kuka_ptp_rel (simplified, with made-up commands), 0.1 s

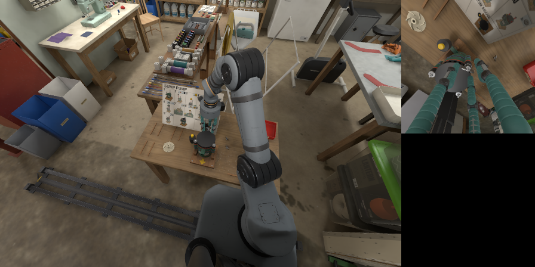R joints -20 -16 36 110 -10 40 116, 492 264 215, -1 0 -100, 100 0 -1, 45. Torso joints 914. Base. Head 15 57. Camera 8 186 914, 52 14 -84, 25 -97 0

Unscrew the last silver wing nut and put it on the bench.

PTP_REL {A1 -1.30, A2 1.94, A3 0.05, A4 -0.02, A5 -0.08, A6 -0.01, A7 9.89}
GRIP(5.2)
